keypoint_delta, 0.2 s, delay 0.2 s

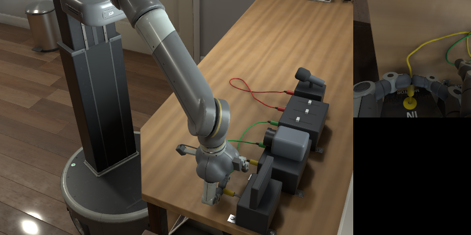R 84 820 735, 13 98 12, 46 -17 87, 0, tips 0 -14 157, 30 94 177, 0 9 159, -30 94 177. Base. Camera 856, -2 61 79, 100 4 0

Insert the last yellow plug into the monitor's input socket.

R502500498501500501501500501t500506497i500501500m500491495r500501500 B500500500
